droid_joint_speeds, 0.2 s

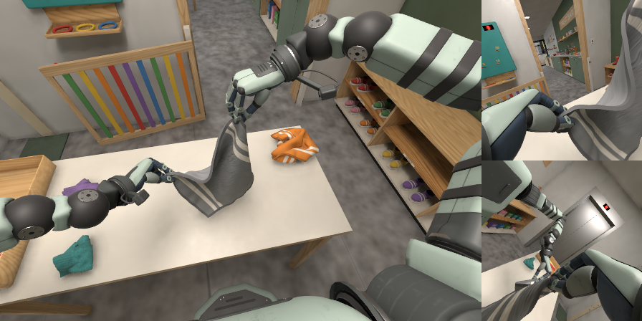R joints 124 49 70 99 22 -57 -93, 443 -77 390, -6 41 -91, -15 90 41, 0, tips 14 30 105, 18 43 106, 2 39 105, -10 38 102. L joints 118 61 44 136 9 29 -33, 453 102 211, 12 -61 -78, -98 4 -18, 0, tips 14 -32 106, 19 -45 106, 6 -43 107, -10 -38 102. Torso joints 747. Base. Head -12 54. Camera 126 -15 690, 57 -12 -81, -21 -98 0

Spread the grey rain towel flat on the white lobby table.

[-0.05, 0.38, -0.03, 0.39, -0.05, 0.46, 0.08, 1.00, 0.000, 0.000, 0.000, 0.000, 0.000, 0.000, 0.000, 0.000, 0.000, 0.000, 0.000, 0.000, 0.59, 0.19, 0.00, 0.09, 0.53, -0.32, -0.30, 1.00, 0.000, 0.000, 0.000, 0.000, 0.000, 0.000, 0.000, 0.000, 0.000, 0.000, 0.000, 0.000, 0.001, 0.000, 0.000, 0.00, 0.00, 0.00]
